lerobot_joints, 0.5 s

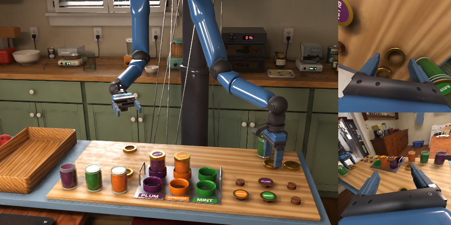R joints -30 -4 84 86 -40 87, 429 154 184, 33 93 -17, 94 -33 0, 86. L joints 85 20 63 0 -83 66, 121 685 49, 0 0 -100, -49 -87 0, 78. Torso joints 832. Base. Camera 1239 1386 731, -60 -71 -36, -76 65 -2
{"right_j1.pos": -30.4, "right_j2.pos": -3.8, "right_j3.pos": 84.2, "right_j4.pos": 86.3, "right_j5.pos": -39.7, "right_j6.pos": 86.6, "right_grip.pos": 92, "left_j1.pos": 85.0, "left_j2.pos": 20.4, "left_j3.pos": 62.5, "left_j4.pos": -0.1, "left_j5.pos": -83.0, "left_j6.pos": 65.9, "left_grip.pos": 83, "t1.pos": 831.6, "forward.pos": 0.0, "left.pos": 0.0, "turn_left.pos": 0.0}

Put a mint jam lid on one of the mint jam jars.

{"right_j1.pos": -30.4, "right_j2.pos": -3.8, "right_j3.pos": 84.2, "right_j4.pos": 86.3, "right_j5.pos": -39.7, "right_j6.pos": 86.6, "right_grip.pos": 92, "left_j1.pos": 85.0, "left_j2.pos": 20.9, "left_j3.pos": 58.2, "left_j4.pos": -0.1, "left_j5.pos": -79.1, "left_j6.pos": 66.3, "left_grip.pos": 83, "t1.pos": 831.7, "forward.pos": -0.2, "left.pos": 0.0, "turn_left.pos": 0.0}
